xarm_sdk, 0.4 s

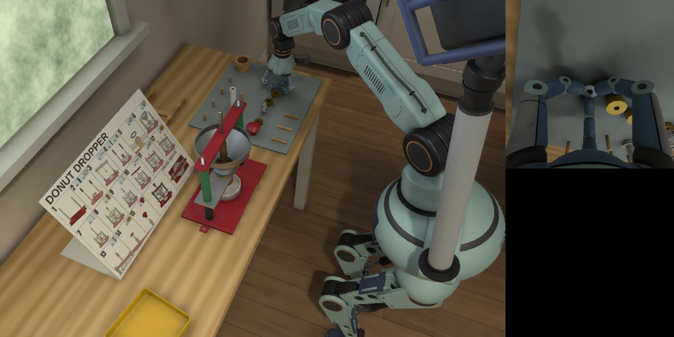R 484 -390 1, 0 1 -100, 1 100 1, 18, tips 0 -17 132, 15 8 131, -15 8 132. Base. Camera 86 862 1120, 24 -60 -77, -93 -37 0
arm.set_servo_cartesian([483.6, -390.1, 1.0, 179.6, 0.0, 179.2])
arm.set_gripper_position(106)
arm.move_thumb(0.0, -16.9, 131.8)
arm.move_index(14.5, 7.9, 131.4)
arm.move_middle(-15.3, 8.0, 131.6)
base.move(0.0, 0.0, 0.0)

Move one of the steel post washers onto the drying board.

arm.set_servo_cartesian([483.9, -390.2, -0.6, 179.7, 0.2, 179.1])
arm.set_gripper_position(98)
arm.move_thumb(0.0, -17.4, 131.4)
arm.move_index(15.1, 8.4, 131.5)
arm.move_middle(-15.7, 8.6, 131.5)
